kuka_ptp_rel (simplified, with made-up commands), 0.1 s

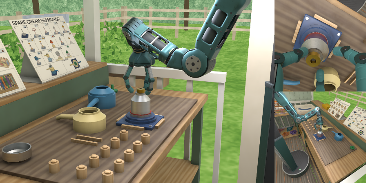R joints 40 18 100 -42 -108 -113, 334 -305 153, 0 0 -100, 56 83 0, 59, tips 0 -37 152, 33 19 153, -33 19 153. Torso joints 811. Base. Camera 546 991 491, -14 -96 -26, -99 15 0

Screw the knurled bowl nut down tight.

PTP_REL {A1 0.34, A2 0.19, A3 -0.10, A4 0.09, A5 0.19, A6 -0.24}
GRIP(59.3)
SET_thumb({thumb_x 0.0, thumb_y -1.1, thumb_z -0.4})
